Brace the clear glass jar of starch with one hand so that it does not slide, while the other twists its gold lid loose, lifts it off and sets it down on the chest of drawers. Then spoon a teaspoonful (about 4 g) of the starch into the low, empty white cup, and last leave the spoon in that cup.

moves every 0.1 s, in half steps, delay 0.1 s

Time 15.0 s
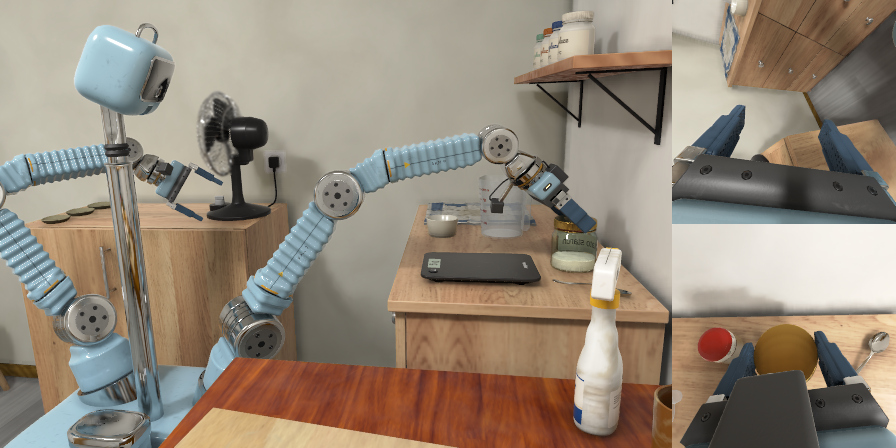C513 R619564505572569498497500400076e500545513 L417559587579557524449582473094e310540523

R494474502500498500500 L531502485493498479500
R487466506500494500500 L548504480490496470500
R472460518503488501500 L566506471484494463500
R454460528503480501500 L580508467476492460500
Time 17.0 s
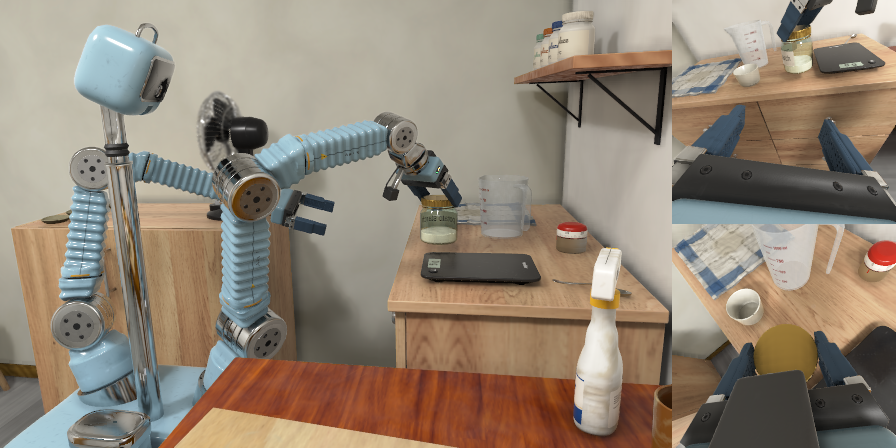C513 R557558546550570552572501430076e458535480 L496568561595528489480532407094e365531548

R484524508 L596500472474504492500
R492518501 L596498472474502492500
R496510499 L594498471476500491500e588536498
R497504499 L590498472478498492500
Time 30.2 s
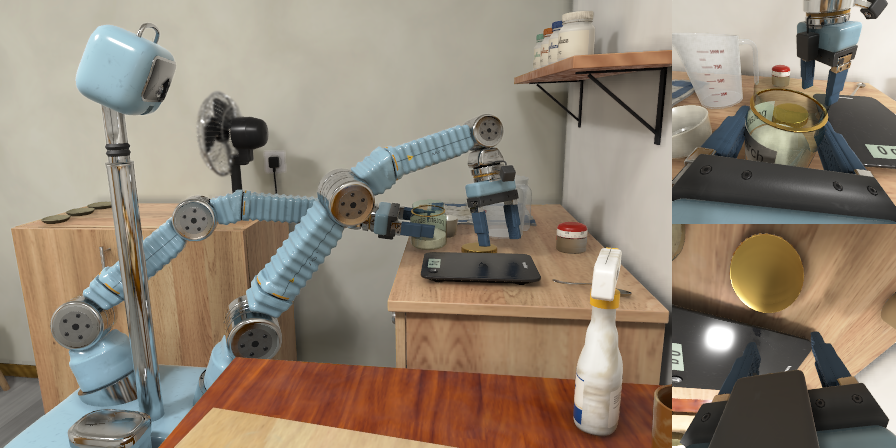C513 R586576518517597480592492537060e502546513 L554571546598513483481516403083e417561545

R559490379455476479500 L497490497529500492500
R556488382456476481495 L495492497529500492500
R552486392459476484500 L496490499532500494500
R544486410464480487500 L495490497530500494500
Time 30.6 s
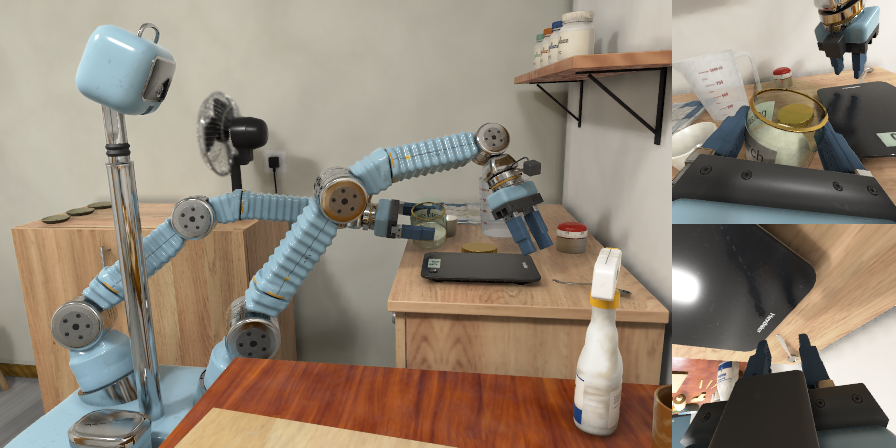C513 R596575497532586460585493552038e499544510 L554570545598512485482534408083e416560546

R532490432473486490500 L497492497528500495500
R520494458483490493500 L497494499522498497500
R508494480 L497494499516500497500
L497494497510500499500
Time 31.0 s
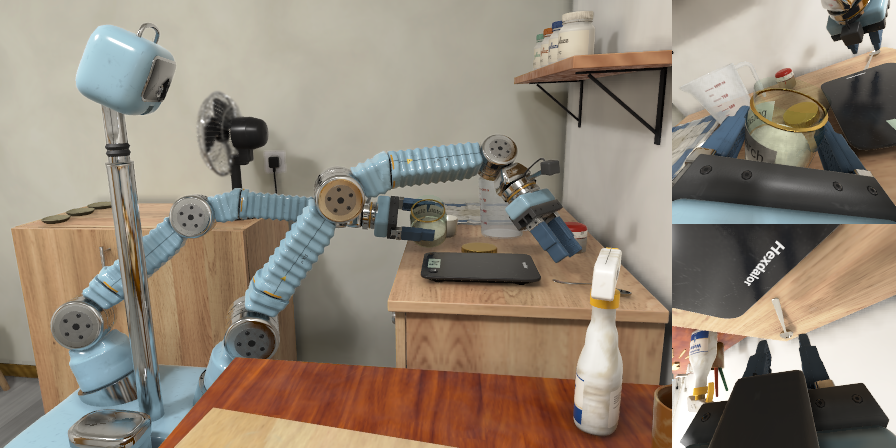C513 R604573481544573447578499563038e499544508 L554569545599511488484552416083e416560546

R499496498497500499500 L496496499
L497496497502500499500
hold
hold
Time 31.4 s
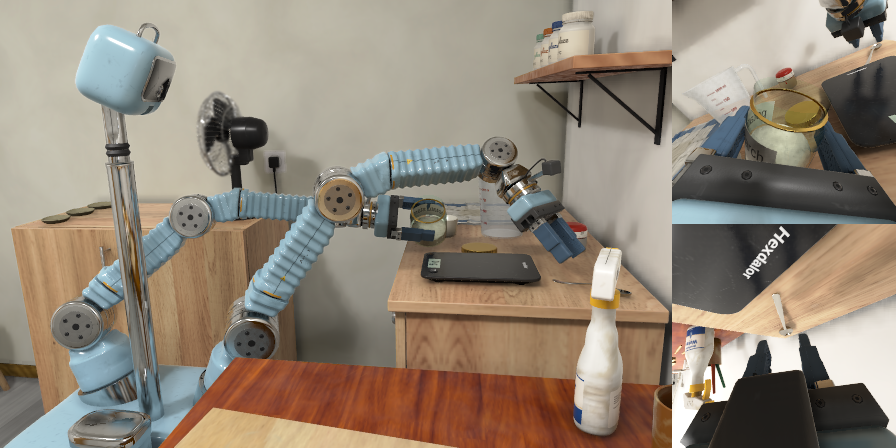C513 R605573480545571446577501564038e499544508 L554569545599512489484557419083e416559545

L496496499
hold
hold
R499504496502500499496
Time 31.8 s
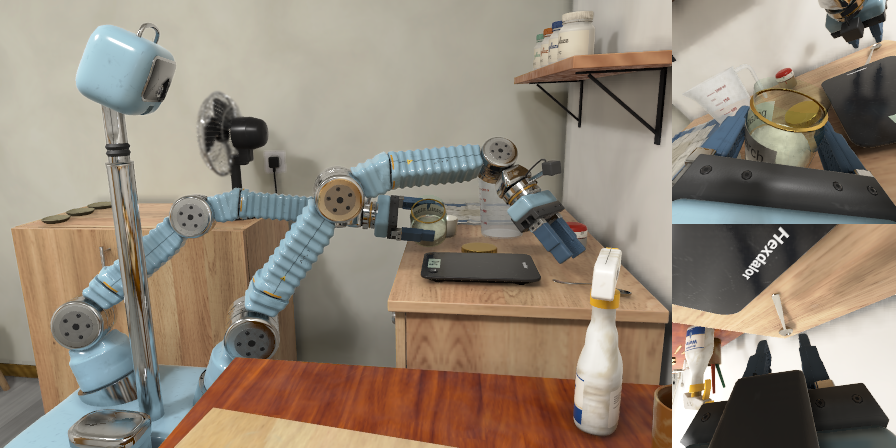C513 R605573480545571446577501564038e499544508 L554569545599511489484557419083e416559546

R501516496502502499491
R504532492
R508542491500502500500
R507540489500502500500
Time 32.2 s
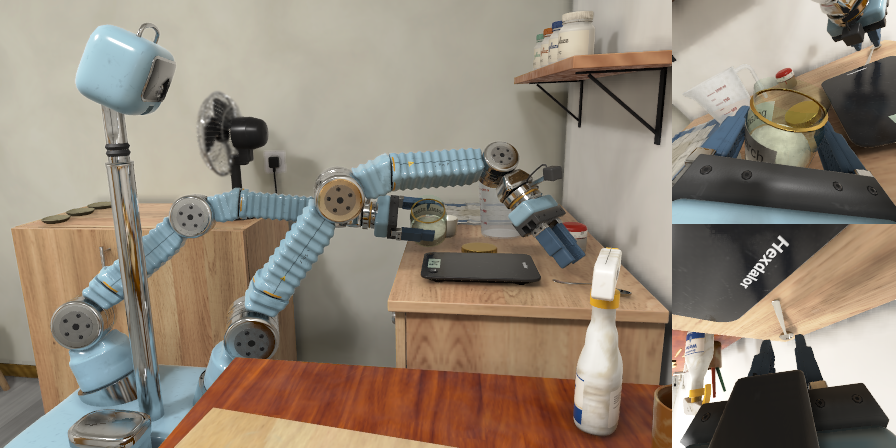C513 R605577479545571446577500564029e499544508 L554569545599511489484557419083e416559546

R503532491
R500520494
R499508496
hold
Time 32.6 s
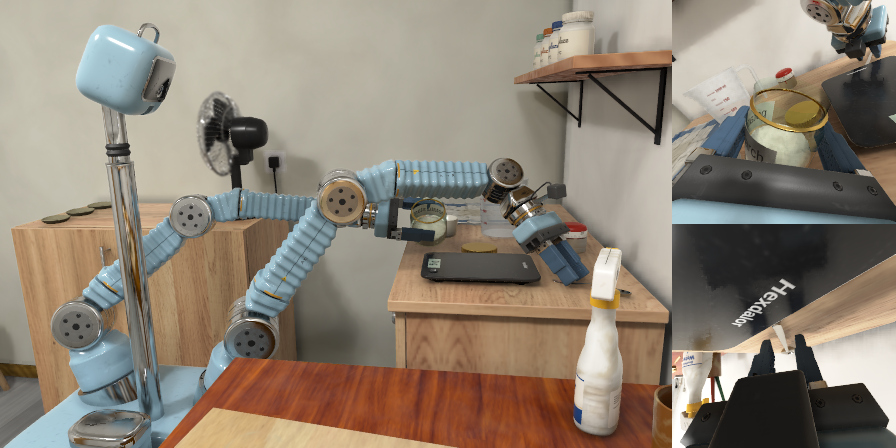C513 R607584478544571445578500563029e500545508 L554569545599511489484557419083e416559546

R497498499
R497498499500500500471
hold
hold
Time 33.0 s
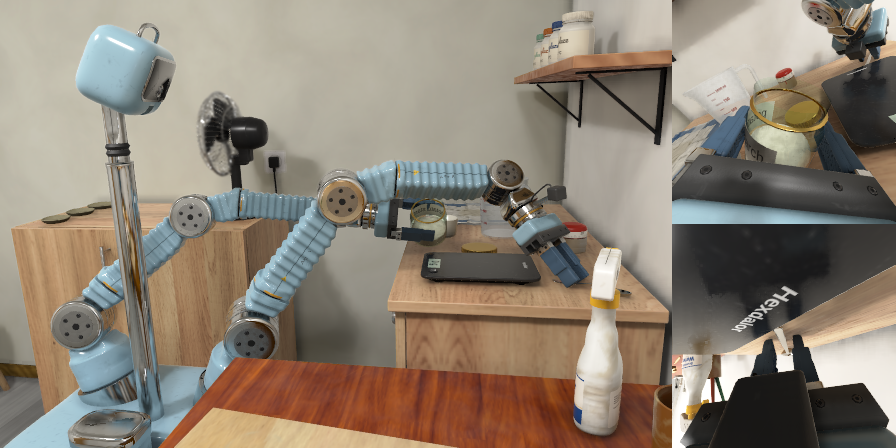C513 R607585478544571445578500563017e500545508 L554569545599511489484557419083e416559546

hold
hold
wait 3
R497492499
R497484499
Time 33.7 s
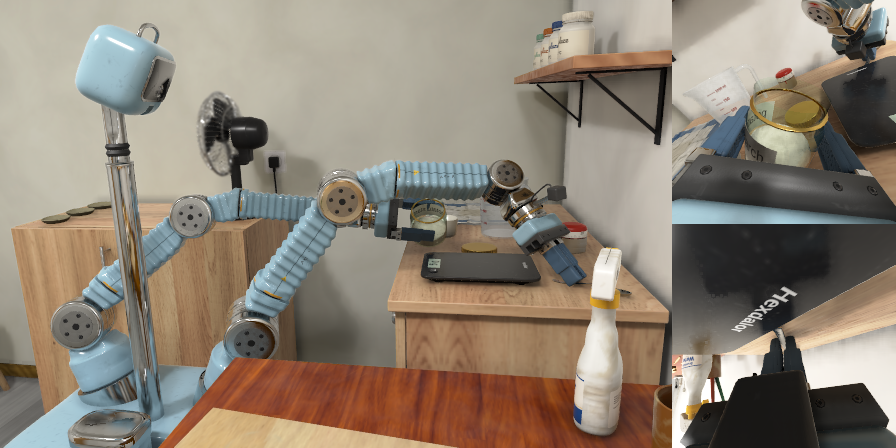C513 R607585478544571445578500563007e500545508 L554569545599511489484557419083e416559546

R494474500503506497500
R487464500508514493500
R473460503515530489500
R460458505524546484500
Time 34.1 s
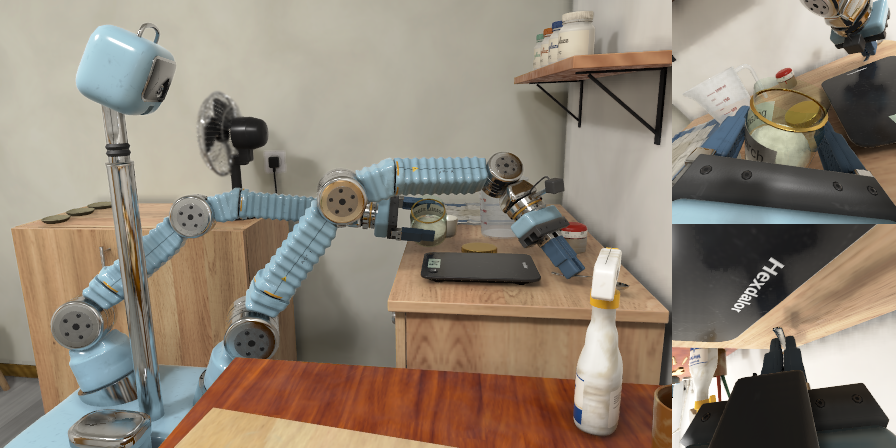C513 R605580478543572445581496558007e500545508 L554569545599511489484557419083e416559546

R444462510533562478500
R435466513538574475500
R429468515539584472500
R430470517539586472500
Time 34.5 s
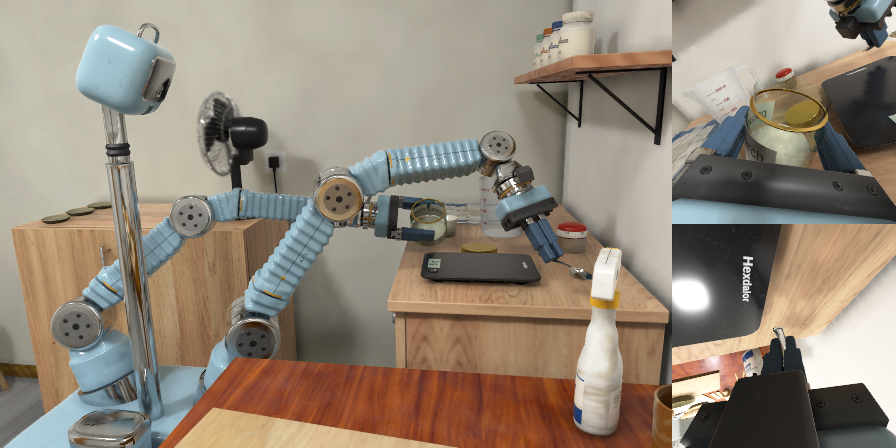C513 R595573480531578446595474516007e498544508 L554569545599511489484557419083e416559546

R431470521539586472500
R434472522537586473500
R436472523538586475500
R437472525538586475500
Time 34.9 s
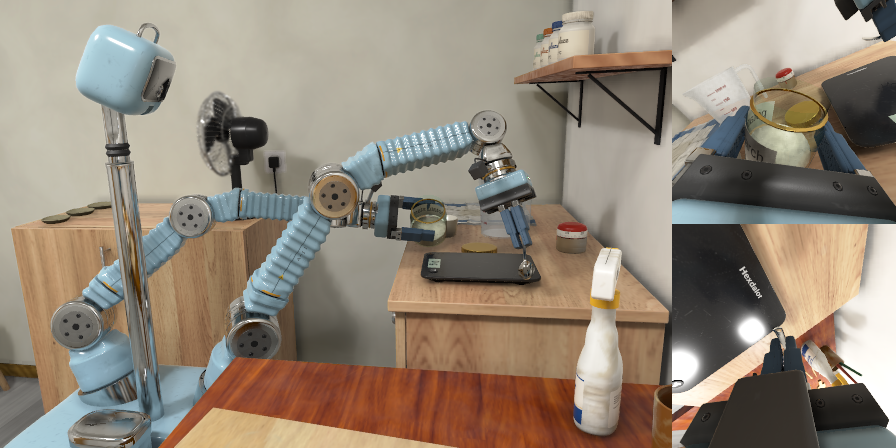C513 R582568485517587453579460454007e496542508 L554569545599511489484557419083e416559546

R439468527539586477500
R444468527537586477500
R448468526537586479500
R448466528540586480500
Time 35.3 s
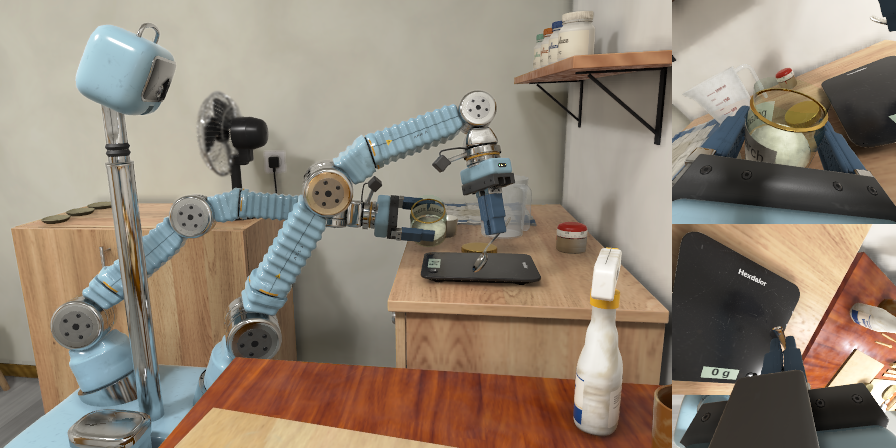C513 R572564489509594467540466415007e493541507 L554569545599511489484557419083e416559546

R449464525540586482500
R454464526541586484500
R456466527540584489500
R459466529542584492500
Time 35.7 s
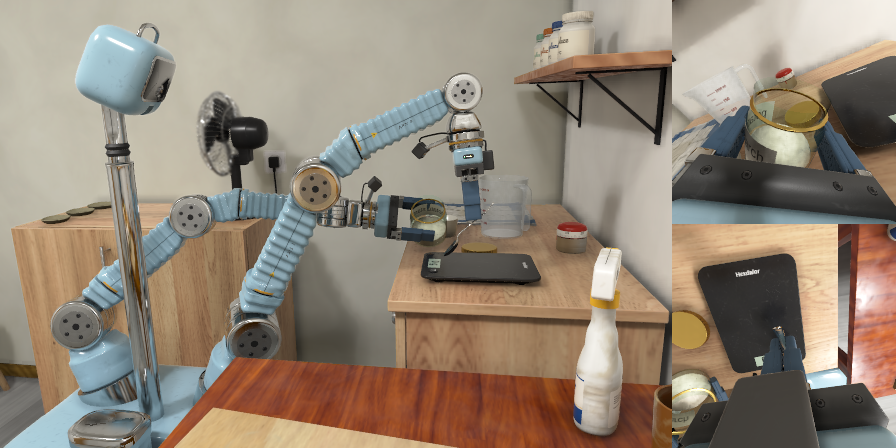C513 R562557496509599490474493404007e488538505 L554569545599511489484557419083e416560546

R459466529541584497500
R460468530540586501500
R459470535540586508500
R462472538540586512500e468488500
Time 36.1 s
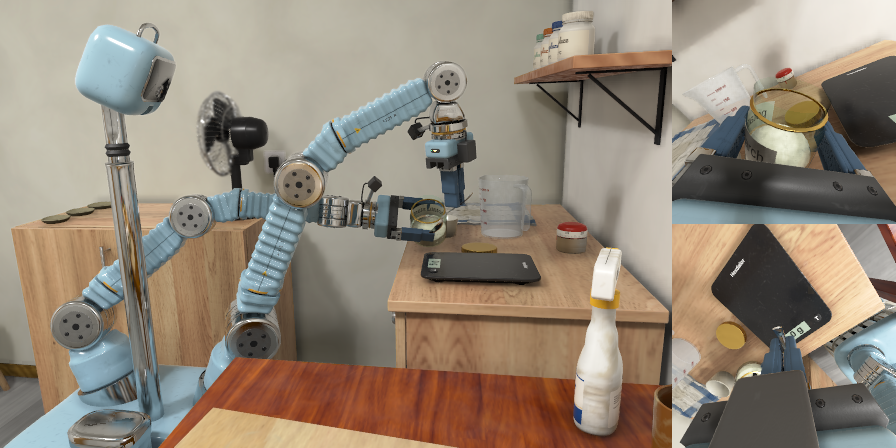C513 R555551502511599512426516435007e481535503 L554569545599511489484557419083e416560546

R461478542539584521500
R464482544536582526500
R468486542532574527500
R472488537528564527500
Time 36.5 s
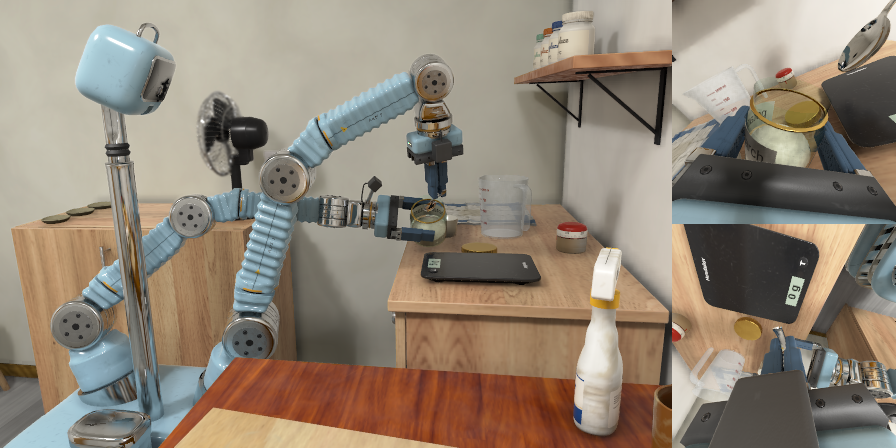C513 R548547510509595530401513489007e475533503 L554569545599511489484557419083e416560546

R478490528520546521500
R485492518513528515500
R492494507506512506500
hold
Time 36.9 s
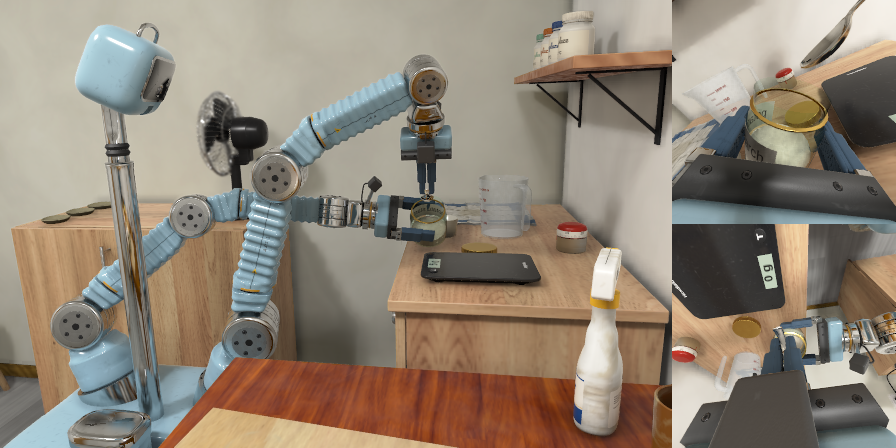C513 R545546515508592539402501517007e471532503 L554569545599511489484557419083e416560546

R497498499
hold
hold
R500500506496500499500
R501504515488500502500
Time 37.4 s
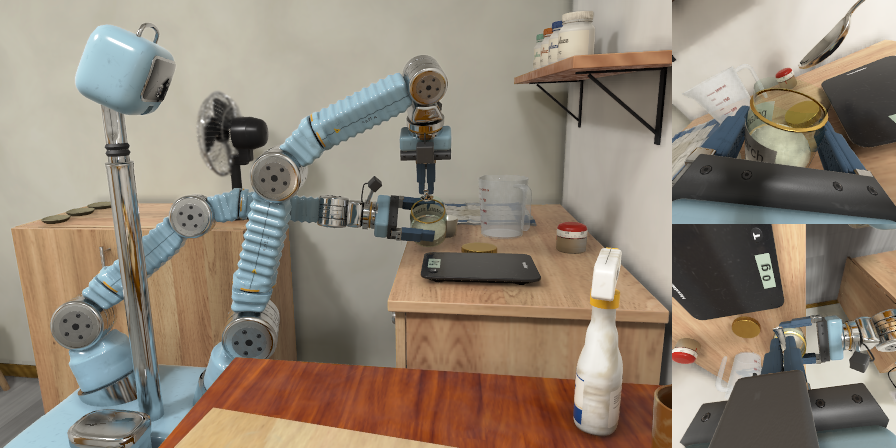C513 R544546516507592540402500519007e471532503 L554569545599511489484557419083e416560546

R503514528479500505500
R504520539472500505500
R506522544468500504500
R506520544470500504500
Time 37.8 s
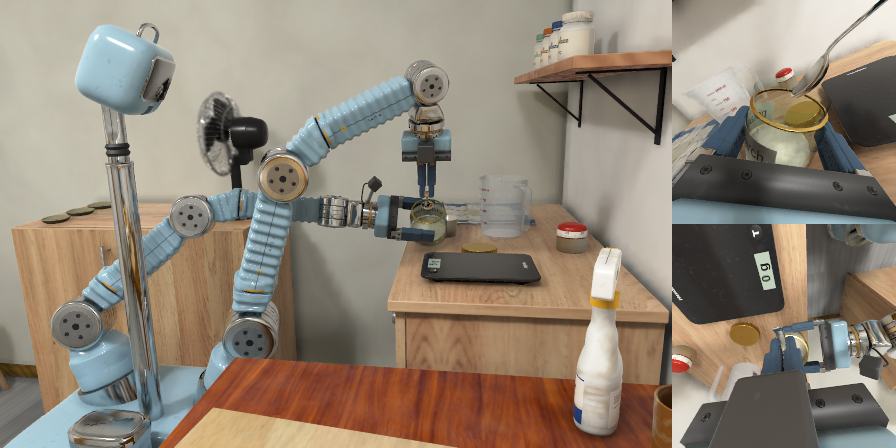C513 R546550522504597525402500519007e473532504 L554569545599511489484557419083e416560546

R506524544474500504500
R505528540480500503500
R504528537486500503500
R503526528490500501500
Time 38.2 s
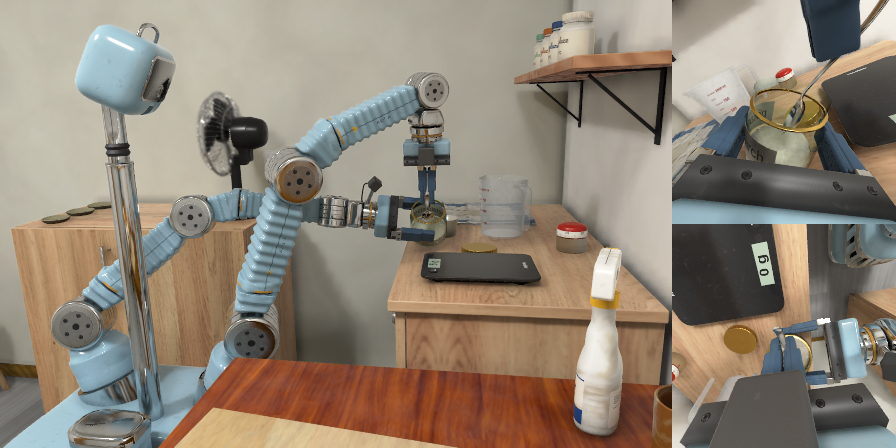C513 R547556531502600508402500519007e477533506 L554569545599511489484557419083e416559546

R504524524
R502520518500500500500
R501512516510500499500
R499504517520500496500
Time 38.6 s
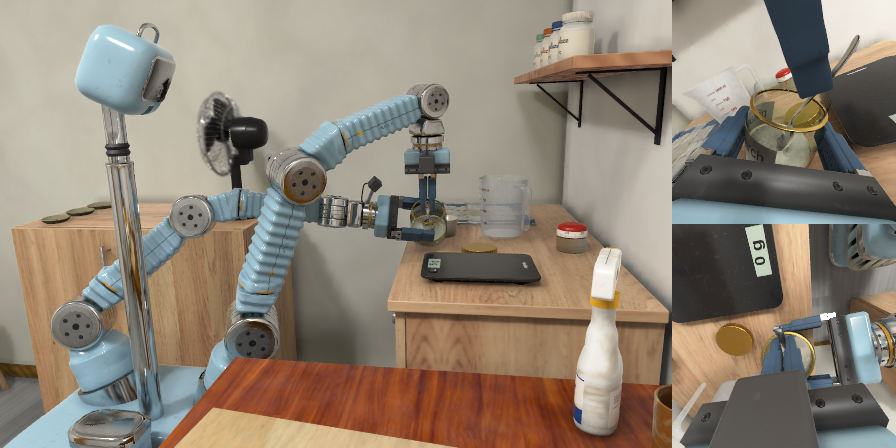C513 R548561535501600505402500519007e478534507 L554569545599511489484557419083e416559546

R500496513530500494500
R499492509534500493500
R499490496532500494500
R496488487528500495500
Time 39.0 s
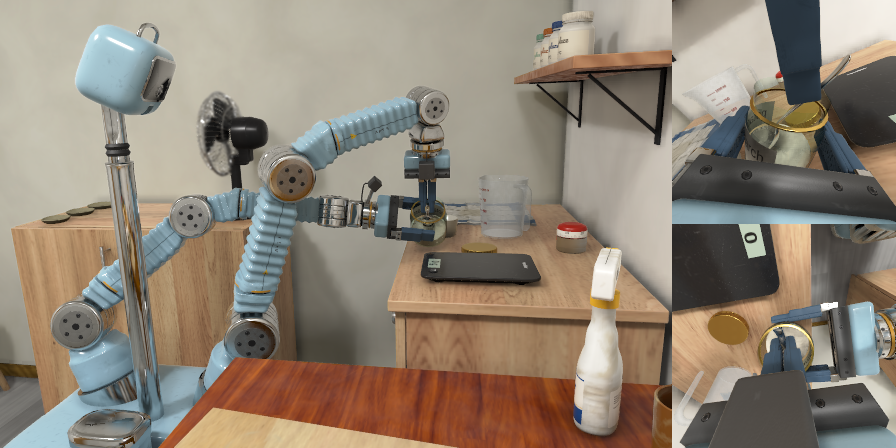C513 R549561538505597524402500519007e474532505 L554569545599511489484557419083e416559546

R494486477524500496500
R493486473521502495500
R492486469521500495500e476496498
R491486467521500495500
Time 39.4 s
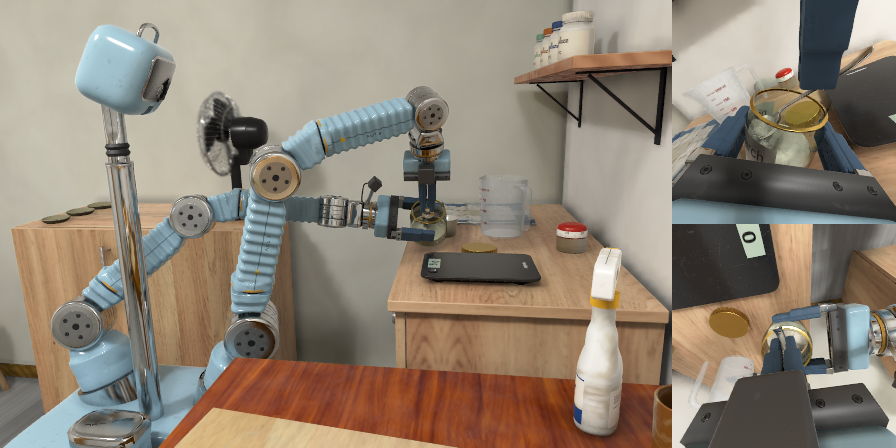C513 R548559534508592539402500519007e468531503 L554569545599511489484557419083e416560546

R492486465522500497500
R492486465520500497500
R490486465518500496500
R491484467516500497500
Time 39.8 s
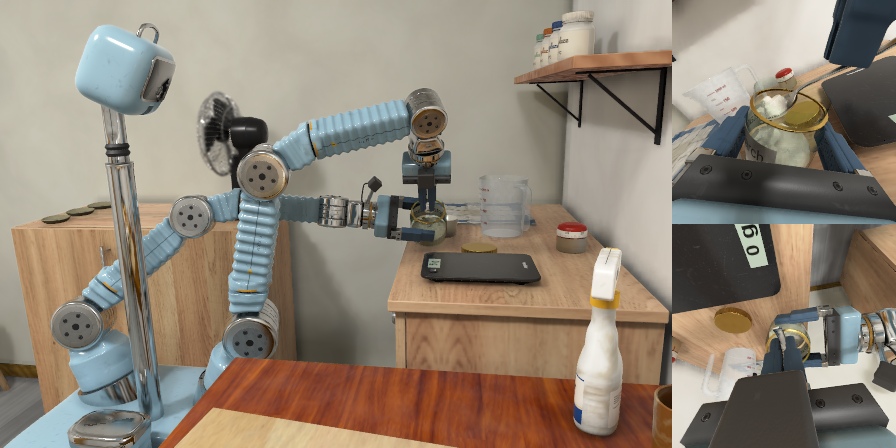C513 R547557527510585552402500519007e464530502 L554569545599511489484557419083e416560546

R490486472514500497500
R495492479
R496494489504500499500
hold
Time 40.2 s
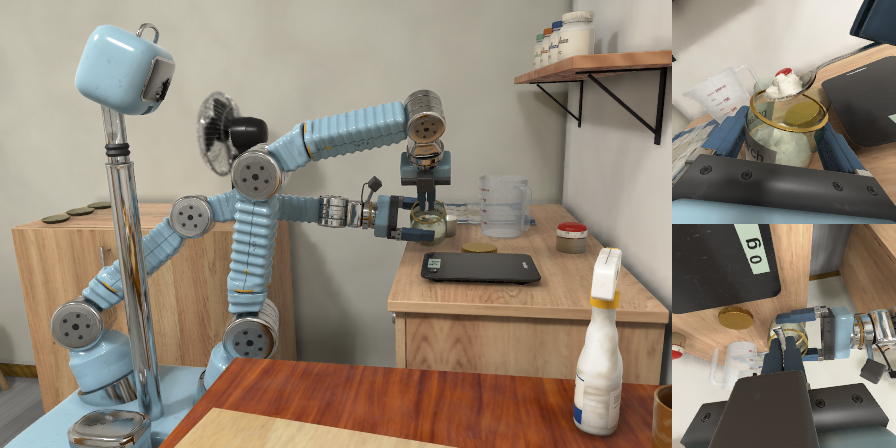C513 R546555522511580559402500519007e463530501 L554569545599511489484557419083e416560546

hold
hold
hold
R497496497
R496494493502500499500
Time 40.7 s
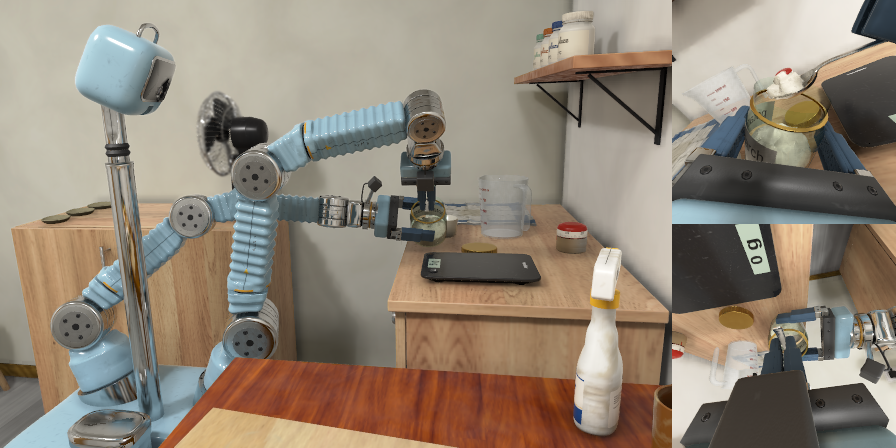C513 R546555522512580559402500519007e463530501 L554569545599511489484557419083e416560546

R495492485
R493490479504500499500
R493486473506500498500
R492484469506500500500
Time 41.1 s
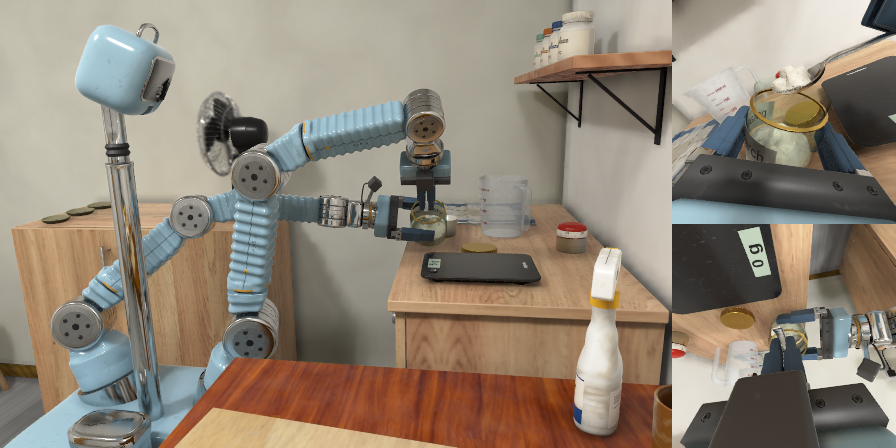C513 R545555520512579560402500519007e463530501 L554569545599511489484557419083e416560546

R493486473504498501500 L497496499498500501500
R496488480504498499500 L497498499494500500500
R498492488 L497498499487500500500
R501494496 L496500499480500503500
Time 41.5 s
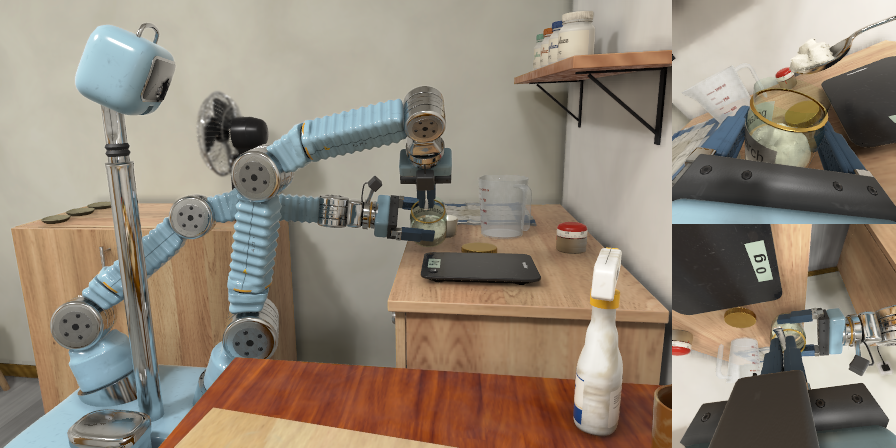C513 R544553515512577562402499519007e464531500 L554569545599512489484556419083e416560545

R503496503500498500500 L496500501472500505500
R503496509 L497502499468500504500
R504496511500498500500 L498502501466500505500
R504496513500498500500 L498502501464500506500
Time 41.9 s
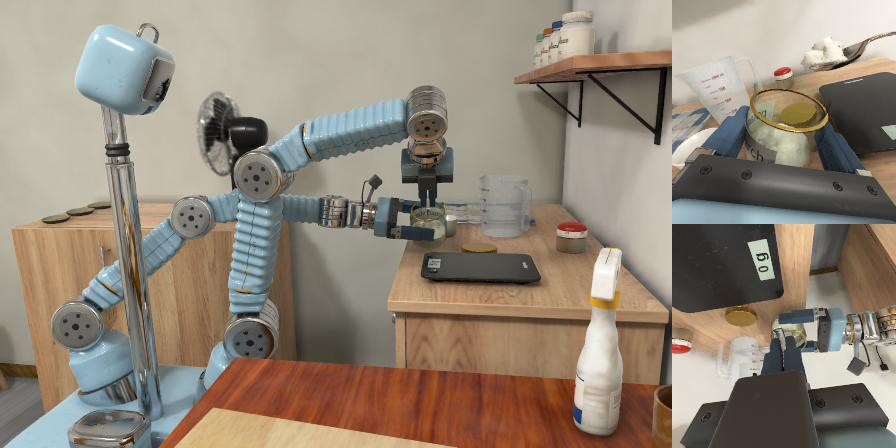C513 R545552515511577563402500518007e465531500 L554570545598512487483540410083e416560546

R507498515500496500500 L497500499464500506500
R508498518500496500500 L497500499466500505500
R513498525500494500500 L496502501468500506500
R517496532499494498500 L496504501475500506500
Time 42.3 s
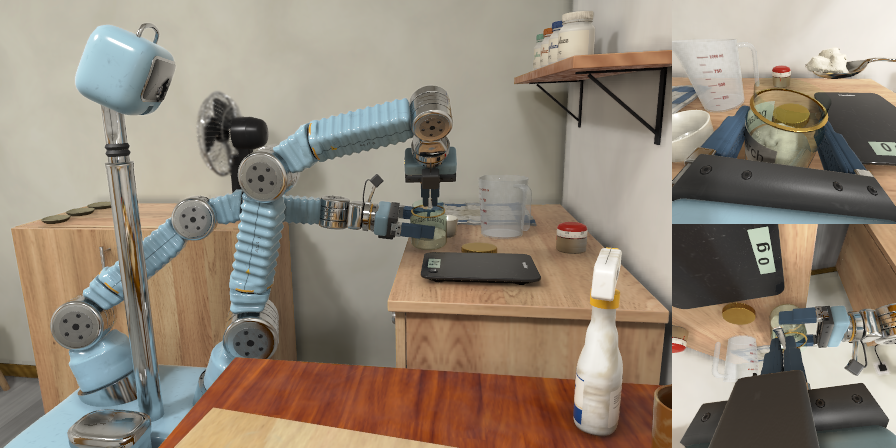C513 R547552519510577563401500516007e467531500 L554571546598513483481516403083e417561546

R522498541499492498500 L497506499480500504500
R525498551499492498500 L497508499486500503500
R530498559499490498500 L498510501e504504499
R532500565499490498500 L497510499
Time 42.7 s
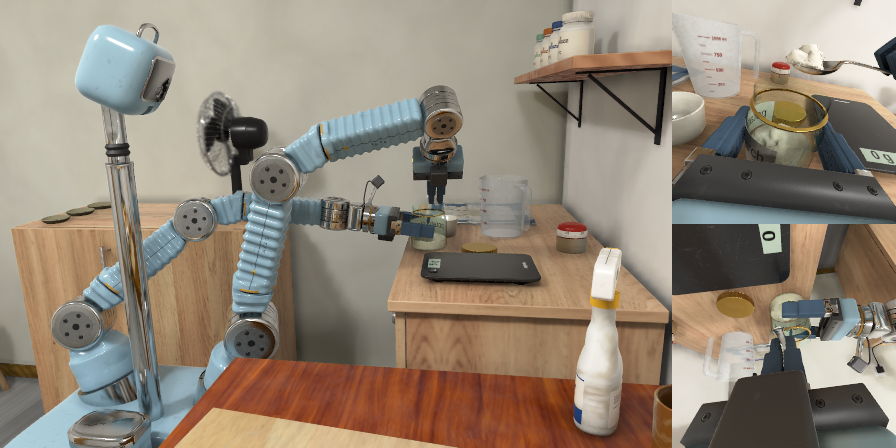C513 R551552526507578562401500511007e472532501 L554573546597514481481501402083e417561547

R534502569501488497500 L497506497
R534504569501488496500 L497502499
R532508570499490496500
R529512568497490499500
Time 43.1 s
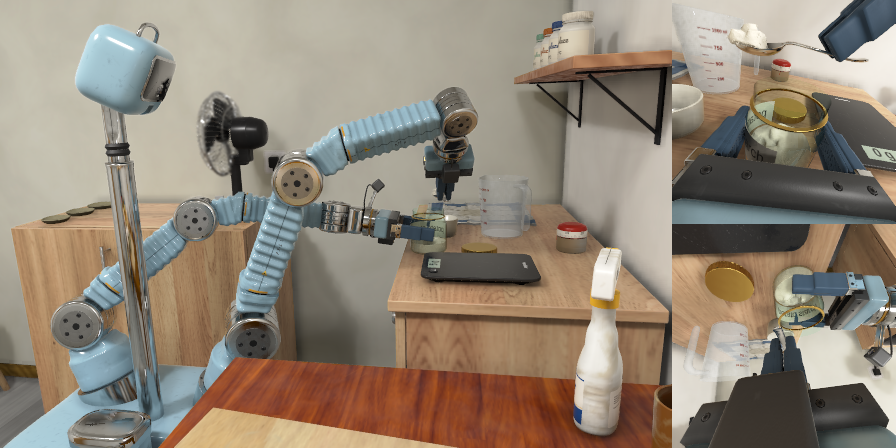C513 R558554540503578562400502503007e481535504 L554575546597514481481500402083e417561547

R525518568498490501500
R522526566498488501500
R519532563496488501500
R515534558494488502500
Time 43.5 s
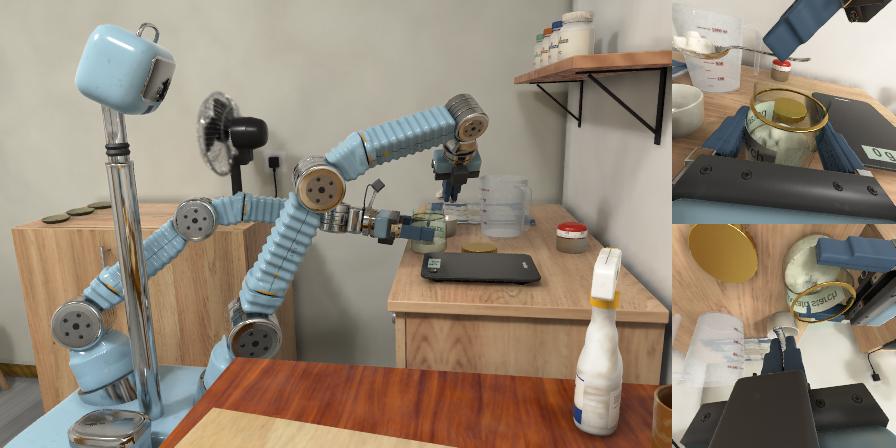C513 R564558553499579561400502495007e490539508 L554575546597514481481500402083e417561547

R510532549496490501500
R507526540496492501500
R504518526
R503510516498498501500
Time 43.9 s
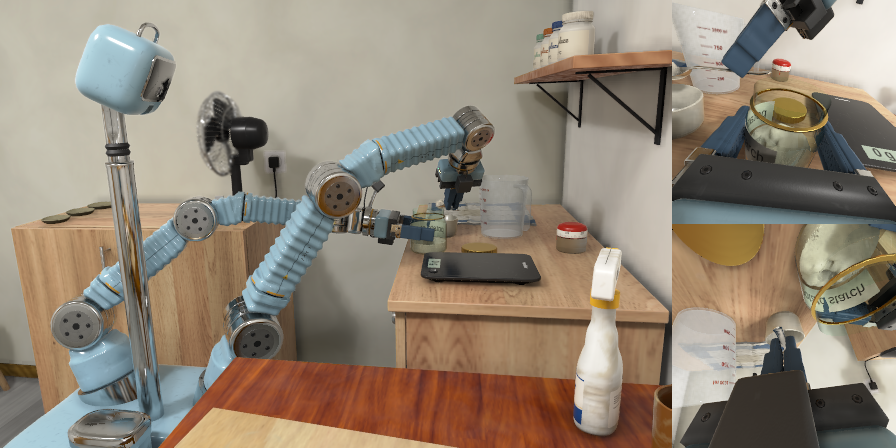C513 R567565564493581558401500488007e497542512 L554575546597514481481500402083e417561547

R500502506
hold
R497496499
hold
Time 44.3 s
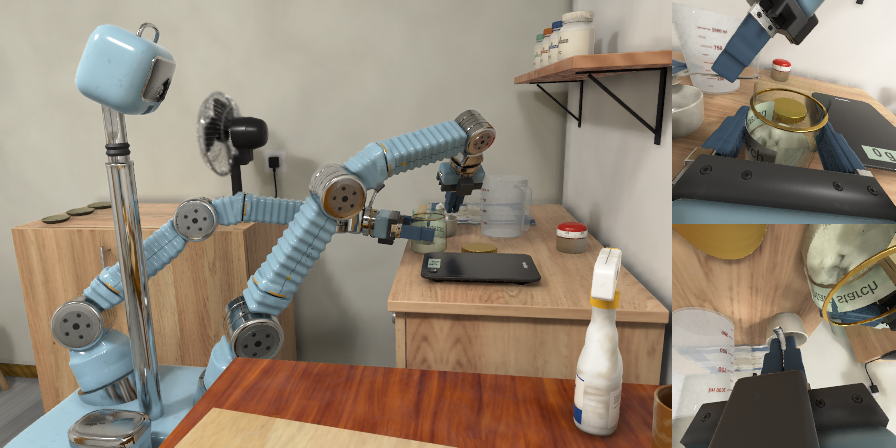C513 R568567566492582557401500487007e498543514 L554575546597514481481500402083e417561547

hold
R496498499497498497500
R496498501491498492500
R495498504482496485500
R496498506477494480500
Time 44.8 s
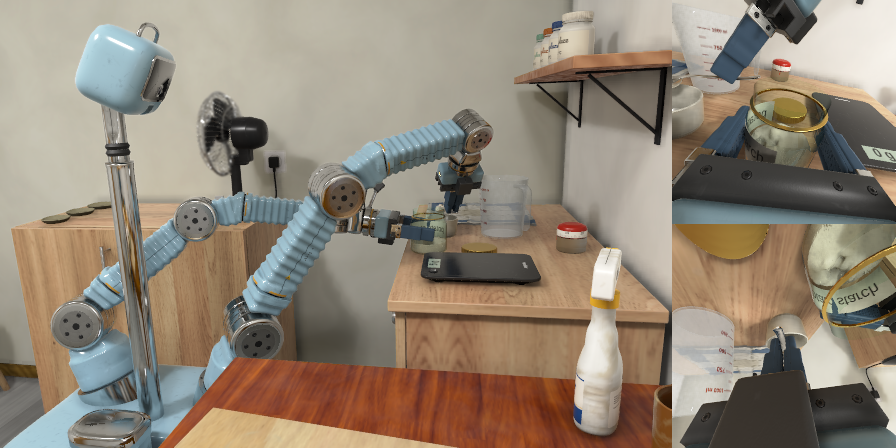C513 R567567566494584554401502486007e498543514 L554575546597514481481500402083e417561547

R496500508473492475500
R498500507472492472500
R497496505475490468500
R495492504480486465500
